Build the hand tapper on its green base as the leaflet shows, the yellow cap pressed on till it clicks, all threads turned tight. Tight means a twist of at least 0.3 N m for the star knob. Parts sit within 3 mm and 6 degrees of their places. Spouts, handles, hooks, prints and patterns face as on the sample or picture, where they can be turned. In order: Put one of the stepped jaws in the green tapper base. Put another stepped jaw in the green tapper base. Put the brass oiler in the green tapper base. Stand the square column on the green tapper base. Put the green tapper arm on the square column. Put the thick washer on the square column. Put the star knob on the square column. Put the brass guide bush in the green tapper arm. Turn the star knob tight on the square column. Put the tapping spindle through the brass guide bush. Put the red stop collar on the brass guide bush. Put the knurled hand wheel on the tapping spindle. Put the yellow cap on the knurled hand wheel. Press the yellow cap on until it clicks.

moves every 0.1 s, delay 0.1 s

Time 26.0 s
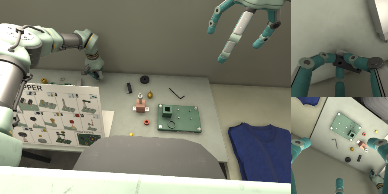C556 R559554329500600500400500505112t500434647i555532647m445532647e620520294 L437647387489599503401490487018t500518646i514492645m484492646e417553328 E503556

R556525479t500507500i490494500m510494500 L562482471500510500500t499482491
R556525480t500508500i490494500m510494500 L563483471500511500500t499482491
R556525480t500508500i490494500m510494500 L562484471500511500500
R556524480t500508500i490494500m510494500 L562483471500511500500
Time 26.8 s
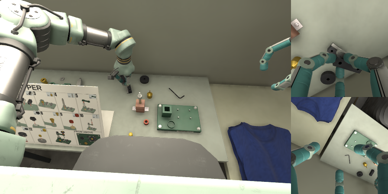C556 R596572317499600500400499505064t500453647i531518647m469518647e641535264 L479636368490599505401490511018t500518646i514492645m484492646e433543333 E503556

R518507492t500512500i497498500m503498500 L561483471500511500500
R509503496t500503500i495497499m505497499 L561483471500511500500
R503500498t500513496i482489493m518489493 L561483471500511500500
Rt500503499i498499499m502499499 L561484470500510500500t499482491i484510491
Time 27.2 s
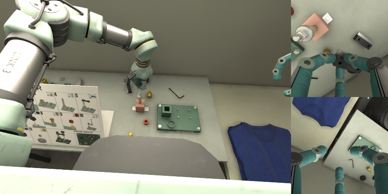C556 R603575314500600500400500505047t500464647i526515646m474515646e642537260 L500631359491599506403490523018t500518646i513492645m484492646e448540333 E503556

Rt500513496i489494495m511494495 L561485470500510500500t499482491
Rt500499502i509506503m491506503 L560488468500510500500t499482490
L559494466501511500500t499482490e554500490
L556503462501511500500t499482490i485509491m522516485e554505488
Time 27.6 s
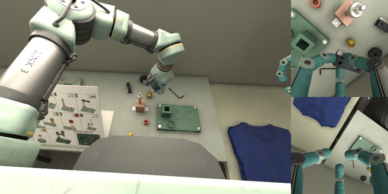C556 R603575314500600500400500505033t500472645i520512644m480512644e642537260 L520627349491599507407489535018t500518646i514493645m484492646e465539331 E503556

L552512459501511500500t499482490e553511486
L545524457500510500500t499482490
L537532457500510500500t499482490
L528535462500510500500t499482490e531534489
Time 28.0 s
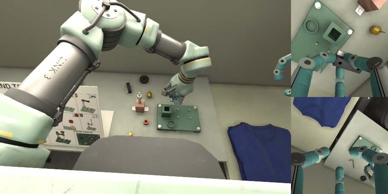C556 R603574314500600500400500505045t500470647i526515646m474515646e642536260 L538632336492599509412489546018t500518646i514493645m484492646e480543327 E503556

L521531469501510500500t499482491e524535490
L513525478501509500500t498482491e515532493
L507517486501507499500t498482491i486509492e507524496
L502510494t498482490m522517484
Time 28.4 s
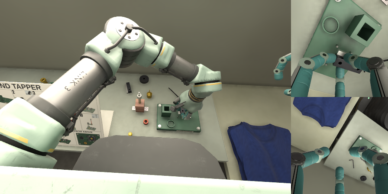C556 R602574315500600500400500505045t500469647i526515646m474515646e641536260 L545643327492599510418488555018t500518646i514493645m484492646e486553325 E503556

L500504497500502499500t498482490
L499499499500501500500t498482490i486508492
Lt498482490
Lt498482490
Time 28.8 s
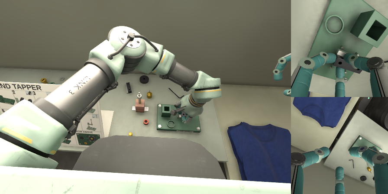C556 R602575314500600500400500505045t500469647i526515646m474515646e642536260 L546645326493599510419489558018t500518646i514493645m484492646e486555324 E503556

Lt498482491m522517485
Lt498482491
L498499499t498482491i487508493
R498497498 L497499500t498482491
R497497498 Lt498482490
L497499500t498482490
